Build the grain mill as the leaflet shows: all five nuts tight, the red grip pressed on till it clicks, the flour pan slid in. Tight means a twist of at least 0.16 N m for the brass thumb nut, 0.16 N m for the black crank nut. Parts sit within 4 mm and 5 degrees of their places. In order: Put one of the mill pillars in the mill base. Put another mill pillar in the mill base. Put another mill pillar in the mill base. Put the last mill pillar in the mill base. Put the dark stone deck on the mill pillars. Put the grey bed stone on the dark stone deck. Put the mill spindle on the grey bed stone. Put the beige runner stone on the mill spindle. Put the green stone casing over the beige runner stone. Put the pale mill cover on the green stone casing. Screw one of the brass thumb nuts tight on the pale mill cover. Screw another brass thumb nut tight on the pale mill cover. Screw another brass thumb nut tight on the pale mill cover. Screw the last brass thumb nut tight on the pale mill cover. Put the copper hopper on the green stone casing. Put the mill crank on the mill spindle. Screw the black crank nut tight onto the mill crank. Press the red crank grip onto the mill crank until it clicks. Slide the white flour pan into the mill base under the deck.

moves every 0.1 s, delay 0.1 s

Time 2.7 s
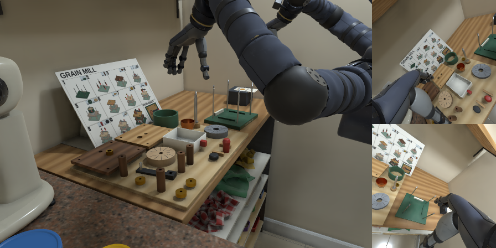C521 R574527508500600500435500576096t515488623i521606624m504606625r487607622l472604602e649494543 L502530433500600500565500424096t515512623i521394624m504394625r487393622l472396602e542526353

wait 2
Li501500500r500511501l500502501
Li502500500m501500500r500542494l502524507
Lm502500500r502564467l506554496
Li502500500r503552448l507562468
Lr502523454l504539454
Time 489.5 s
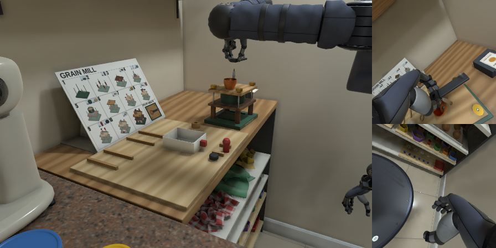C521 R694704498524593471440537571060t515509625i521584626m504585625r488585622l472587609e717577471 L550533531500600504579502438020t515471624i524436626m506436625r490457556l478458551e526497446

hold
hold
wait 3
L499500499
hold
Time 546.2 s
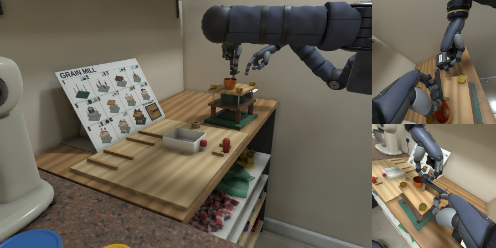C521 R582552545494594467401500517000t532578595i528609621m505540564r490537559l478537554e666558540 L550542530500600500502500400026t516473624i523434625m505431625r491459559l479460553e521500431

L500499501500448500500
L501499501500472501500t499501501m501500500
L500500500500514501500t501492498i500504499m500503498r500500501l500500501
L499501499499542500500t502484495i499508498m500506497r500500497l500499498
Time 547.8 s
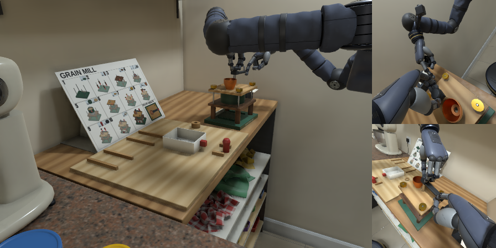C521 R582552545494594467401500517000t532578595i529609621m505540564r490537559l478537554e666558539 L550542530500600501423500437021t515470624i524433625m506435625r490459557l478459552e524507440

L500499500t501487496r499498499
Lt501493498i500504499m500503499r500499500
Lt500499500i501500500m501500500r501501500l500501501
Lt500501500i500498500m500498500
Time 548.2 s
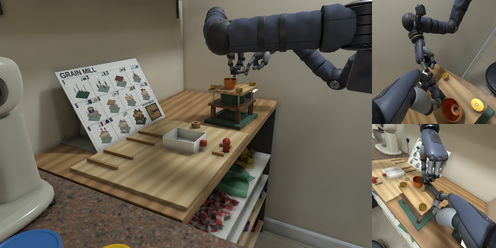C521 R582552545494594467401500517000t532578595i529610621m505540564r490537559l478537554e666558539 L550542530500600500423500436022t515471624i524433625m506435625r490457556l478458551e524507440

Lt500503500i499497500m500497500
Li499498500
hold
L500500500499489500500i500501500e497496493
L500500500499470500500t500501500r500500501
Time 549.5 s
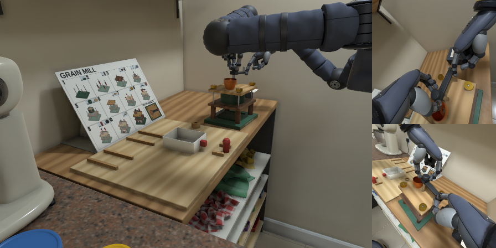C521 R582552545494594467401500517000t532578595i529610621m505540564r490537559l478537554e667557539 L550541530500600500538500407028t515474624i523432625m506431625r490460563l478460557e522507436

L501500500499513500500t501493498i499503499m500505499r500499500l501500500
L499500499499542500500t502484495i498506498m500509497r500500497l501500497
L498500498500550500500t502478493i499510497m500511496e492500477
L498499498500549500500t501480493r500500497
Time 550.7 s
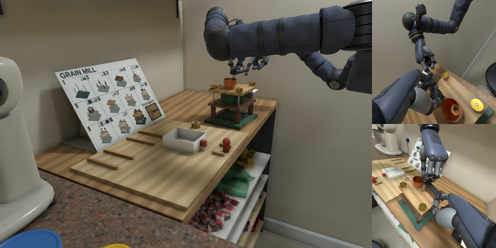C521 R582552545494594467401500517000t532578595i528609621m505540564r490537559l478537554e666558539 L550542530500600500423500436020t516469624i524435625m506433625r491460559l479461553e525512441

hold
L500499500r500499499l500499499
hold
L499499500
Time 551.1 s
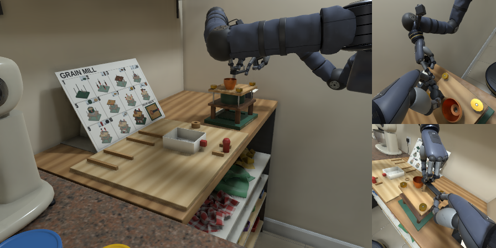C521 R582552545494594467401500517000t532578595i528610622m505540564r490537559l478537554e666558539 L550542530500600500423500437020t516469624i523436625m506433625r490460557l479460552e525512441

Lt500481494m499512496r500498499l500499499
hold
hold
hold
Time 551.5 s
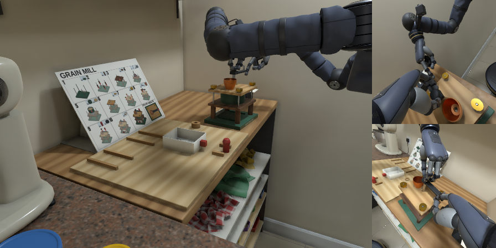C521 R582552545494594467401500517000t532578595i528610622m505540564r490537559l478537554e666558539 L550542530500600500423500436020t515469624i523436625m505433625r490458556l478458551e525512441

Lt500486496i499506498m500508497
Lt500496499i500502499m500502499
Lt500501500i500499500m500499500
Lt500502500i500498500m500498500
Lt500502500i500498500m500498500
hold
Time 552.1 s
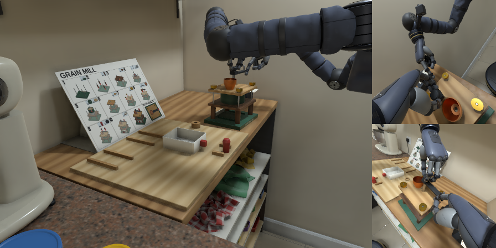C521 R582552545494594467401500517000t532578595i528610622m505540564r490537559l478537554e666558539 L550542530500600500423500436025t515472624i524434625m505431625r490457556l478458551e525512441

L501499500500495500500i500499500
L500500500500477500500e493494484
L500500499500459500500
L500499498500453500500
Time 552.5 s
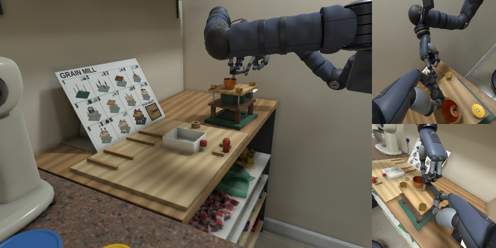C521 R582552545494594466401500517000t532578595i528610622m505540564r490537559l478537554e666558539 L549542531499600500440499420026t515473624i524433625m505430625r490457556l478458551e523510438

L501500499500454500500e496497488
L501500501500453500500e501510500
L501500501500449499500m500501500e505514511
L501500501501447500500t500497500i500503500m501505500r500502510l501503509
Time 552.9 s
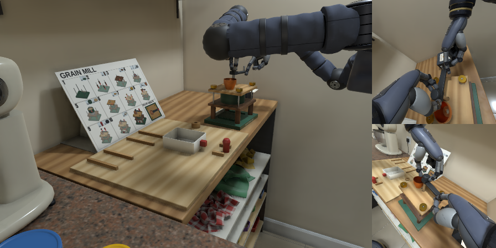C521 R582552545494594467401500517000t532578595i528610622m505540564r490537559l478537554e666558539 L550542530500600499506499400027t515473624i524432625m505430625r490457556l478458551e521510433

L500499501501445500500
L500499500500465500500t500501500i500499500m501505500
L500500500499509501500t501493499i500502500m500502499l500500502
L500500500499541501500t501484495i499506498m500505497r500500498l500499498
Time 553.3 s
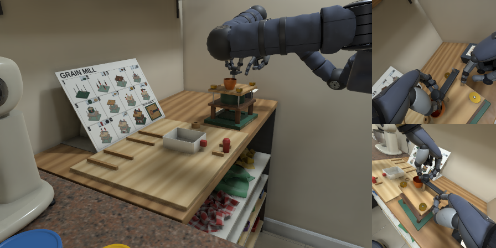C521 R582552545494594466401500517000t532578595i528610622m505540564r490537559l478537554e666558539 L550541531500600500559500419025t515474625i524433625m506433626r490459565l479461559e525511442

L499500498499551500500t501481495i499508498m499506497r500500497l501500497e491500475
L499500498500551500500t501481494i499509498m499509497l501499497e494496483
L500499500500550499500t501480493i498511497m500510496r500500497l501499497
Ri501500500 L500499501500549499500m500510496r500500497
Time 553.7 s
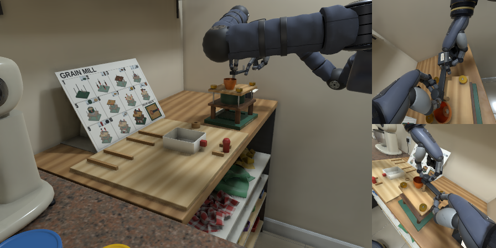C521 R582552545494594467401500517000t532578595i528610622m505540564r490537559l478537554e666558539 L549542530499600499490499400022t516470624i524433625m505433625r490459563l479461556e522511433

L501499501500550499500l500500498
L500499500500550499500r500500497l500500498
Ri500501499 L500499500501536499500
L501499500501515500500i499511497r500499497l500499498
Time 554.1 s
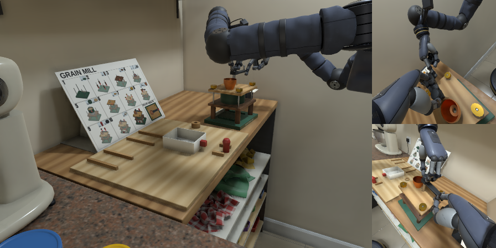C521 R582552545494594467401500517000t532578595i529610622m505540564r490537559l478537554e666558539 L550542530500600500427500432021t516470624i523433625m506434625r490459559l479460554e524513439

Ri500500499
hold
Ri499500500 L500499499500500500500r499499499l500499499
hold
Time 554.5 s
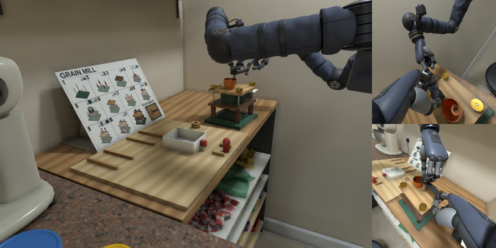C521 R582552545494594467401500517000t532578595i529609621m505540564r490537559l478537554e666558539 L550542530500600500423500436021t516469624i524433625m506434625r490459557l479459552e525513442

Lt500488496i499507498m500506498r500499499
Ri500499500 L500499500t500497500i500502500m500502500r501500500l500501500
Lt500501500i500499500m500499500l500501501
Ri500500501 Lt500502500i500498500m500498500r500501501
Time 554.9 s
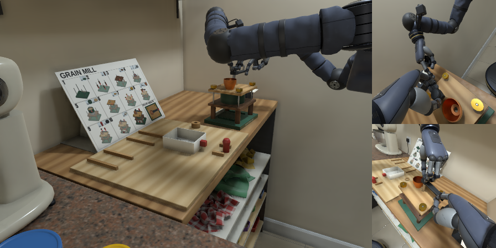C521 R582552545494594467401500517000t532578595i529609621m505540564r490537559l478537554e666558539 L550542530500600500423500436023t516471624i524433625m505433625r491458557l478459551e525513442

Ri500501500
Li500499500
L500500500500494500500
L500500500500475500500
L500500499500458500500i500501500e490495476
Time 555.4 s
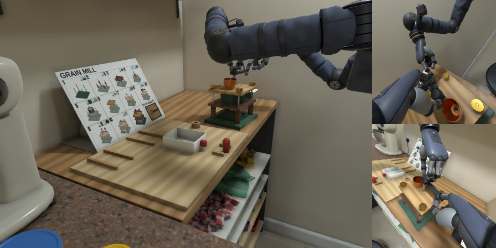C521 R582552545494594467401500517000t532578595i529610621m505540564r490537559l478537554e666558539 L550541531500600500425500434027t516473624i524431625m505431625r490459557l478459552e525513441

L500500498500452500500
L501499499500452500500e497504489
L502500500501451500500e503514502
L501500502500448500500t499502500i499501500m501501500r500500502l501501502
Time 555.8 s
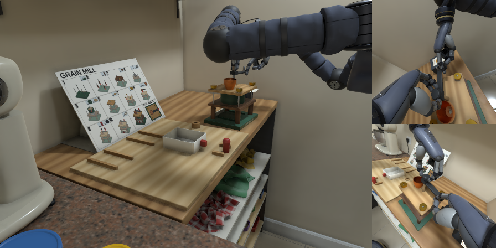C521 R582552545494594467401500517000t532578595i529610621m505540564r490537559l478537554e666558539 L549541530499600500482499402026t516473624i524432625m505431625r490459557l478459552e522513433

L500500501500446500500i499505500m501505500r500501509l501502507
L501499500500446500500
L501500500500474500500t500499500i500501500m500501500
L500500500499517500500t501489498i500502499m500502498r499500500l500499500
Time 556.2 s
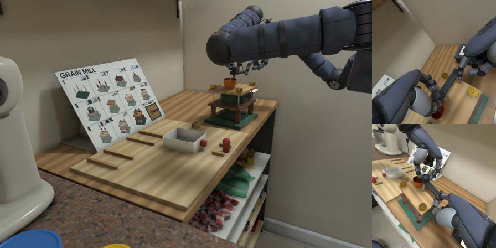C521 R582552545494594467401500517000t532578595i529610621m505540564r490537559l478537554e666558539 L550541530500600500557500418026t515475624i524435626m506434626r491460565l479461558e525514441

L499500499499545500500t502480495i499506498m500506497r500500497l500500498
L498500498500553500500t502478493i499510497m499509496l501500497
L499499499500553500500t501481494m499510496r500500497l501499497e495498486
L500499500500552500500t501481494i498512496m499512496r500500497l501499497
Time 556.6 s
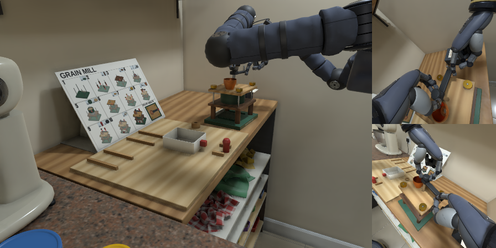C521 R582552545494594467401500517000t532578595i529610621m505540564r490537559l478537554e666558539 L550542530500600499523499403022t516471624i524434625m506434625r490460564l479461558e523516435

L501499501500551500500r500500497
L501499501500552499500m500511496r500500497l500500498
L501499500500546499500t500480494i499511497r500500497l500500498
L501498500501527499500
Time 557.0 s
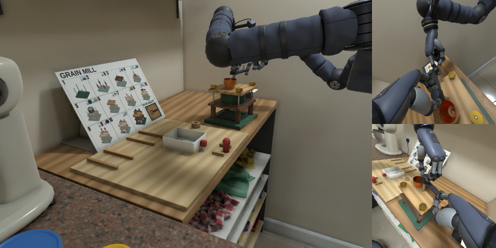C521 R582552545494594467401500517000t532578595i529610621m505540564r490537559l478537554e666558539 L550542530499600499440499420021t516471624i523435625m505435625r490460560l479460554e524516438

hold
Lm500510496r500499498l500499499
L500499499500500500500
hold
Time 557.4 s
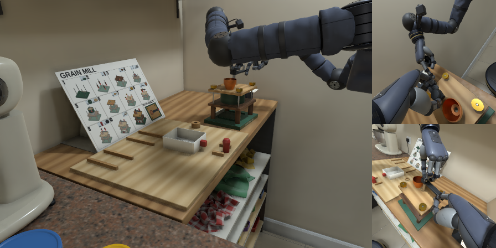C521 R582552545494594467401500517000t532578595i529610621m505540564r490537559l478537554e666558539 L550541530500600500423500436021t516471624i524436625m506435625r490460558l479460552e526516442

Li498510497r499499499l500499499
Lt500487496i499506498m500506498
Lt500497500i500502500m500502500r500500501l500500501
Lt500501500i500499500m500499500r501501501l500501501
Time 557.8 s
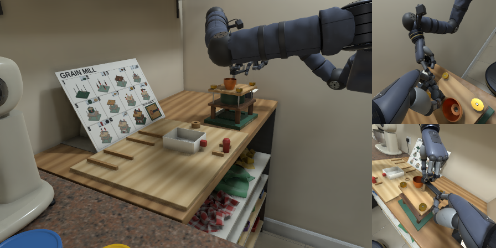C521 R582552545494594467401500517000t532578595i529610621m505540564r490537559l478537554e666558539 L550542531500600500423500436021t515471624i524435625m506435625r490459556l478458551e526516442

Lt500502500i500498500m500498500
hold
hold
L500500500500494500500
L500500500500475500500
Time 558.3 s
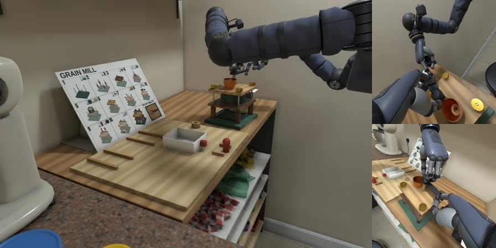C521 R582552545494594467401500517000t532578595i529610621m505540564r490537559l478537554e666558539 L550541531500600500423500436027t515474624i524433625m506432625r491459558l478459552e526516443

L500500499500458500500e489495474
L500500498500452500500
L501500499500452500500e498508490
L502500500501450500500e505520503
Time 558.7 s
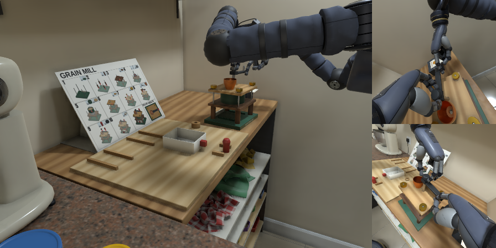C521 R582552545494594467401500517000t532578595i529610621m505540564r490537559l478537554e666558539 L549541530499600499473499404027t515474624i524433625m506432625r491459558l478459552e522514434

L501500501500446500500t500499500i500501500m501502500r499500504l501501504
L500499501500445500500t500498500m501501500r499500508l501502507
L500499501500446500500t500489498i499505499m500505498r499500506l501501505
L501500500500477500500t502481495i498509498m500508497r500499500l500499500
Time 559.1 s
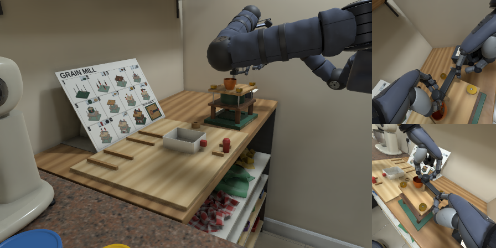C521 R582552545494594467401500517000t532578595i529610621m505540564r490537559l478537554e666558539 L550541530500600500550500413026t515474624i524433625m506433625r490460563l479461557e525518439

L500500500499521501500t502478493i498511497m499510496r500500497l501500497
L498500499499547501500r500500497l501500498
L498500498500553500500t502480493i499513496m500510496r500500497l500500498
L500499498500553499500m500509497l500500498e495498487
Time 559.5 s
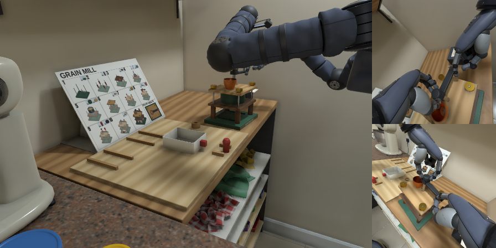C521 R582552545494594466401500517000t532578595i529610621m505540564r490537559l478537554e666558539 L550542531499600499530500405021t515470624i524433625m506435624r490460561l479461555e525519438

L501499500500552500500r500499497
L501499501500551500500r500499497l500499498
L501499501500552499500
L500498500500545499500
